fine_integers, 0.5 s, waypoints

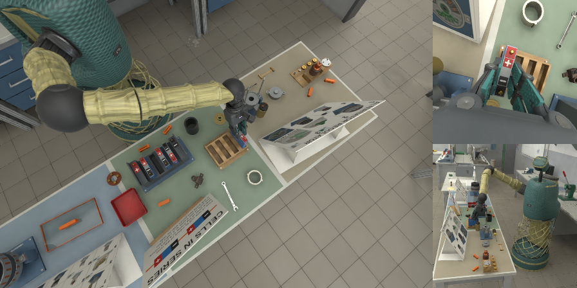R 885 -158 117, 29 -20 -94, -54 -84 1, 22. Base. Camera 911 -497 960, -11 28 -95, 93 38 1
88518,-15805,11724,28677,-8313,5096,2163,0,0,0

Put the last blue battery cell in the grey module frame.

82373,-21132,18476,28757,-8338,5038,0,2,1,3
